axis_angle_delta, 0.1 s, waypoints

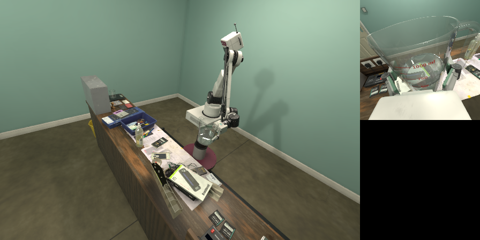R 388 -545 330, -17 -96 -21, -98 17 0, 118. Base. Camera 833 -1198 902, -61 58 -53, 63 77 10

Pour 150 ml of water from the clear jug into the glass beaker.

position: -0.7 0.2 0.3; rotation: 0.04 0.40 -0.91 0.5; gripper: 8.6
base: 0.0 0.0 0.0
